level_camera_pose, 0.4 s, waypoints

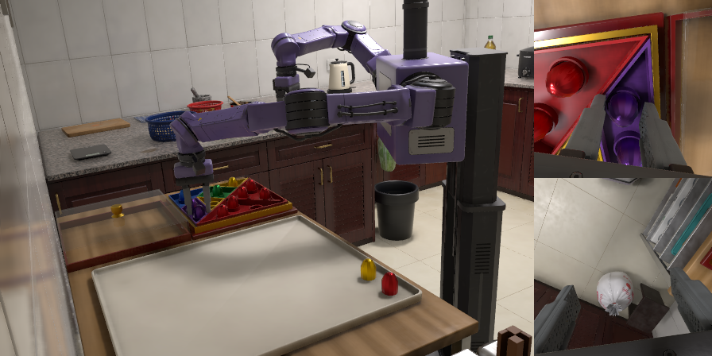R 50 302 1611, 0 100 0, -42 0 -91, 94. L -215 455 1199, 0 100 0, -99 0 -14, 37. Base. Camera 502, -2 31 95, 100 8 0
R513576653500600500458500409094 L446614550500600500401500486037 B500500500

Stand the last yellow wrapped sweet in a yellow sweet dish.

L446610550500600501401501485037
